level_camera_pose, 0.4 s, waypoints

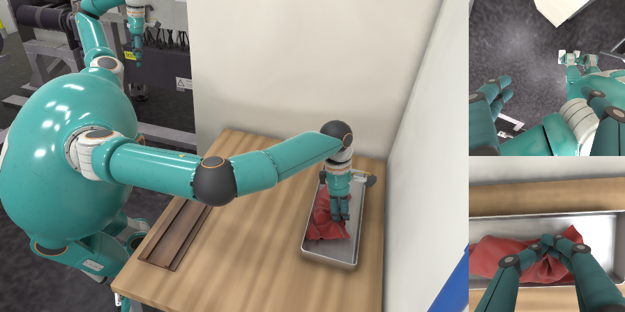R 283 657 625, 23 97 -9, -34 0 -94, 0, tips 0 -5 146, 12 -1 145, -12 8 147. L -344 482 1231, -9 99 -3, 25 -1 -97, 106, tips 0 62 145, 12 -61 146, -12 -61 146. Base. Camera 1583, 1 60 80, 100 -1 0
R571664406523597491466500406000t500500500i500500500m500500500 L414620558491599497525499403106t500500500i500500500m500500500 B500500500

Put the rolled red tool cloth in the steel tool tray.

R575665405528595490466500406000t500525485i500485491m500478489 L414621558491599497525499403107t500501500i500501500
